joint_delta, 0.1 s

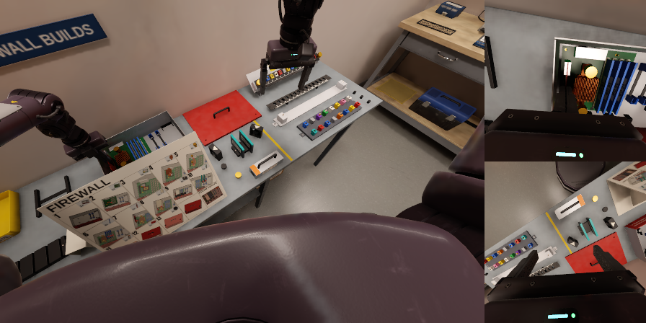R joints 135 28 -132 89 -74 39 142, 535 -201 340, 0 0 -100, 0 100 0, 110. L joints 89 50 -117 53 -66 16 -54, 551 484 77, 0 1 -100, 48 -88 -1, 1. Torso joints 815. Base. Camera 122 -9 668, 48 -8 -87, -17 -99 0

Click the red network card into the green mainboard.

R499499500499500500500500 L499498499496500502498511 B500500500
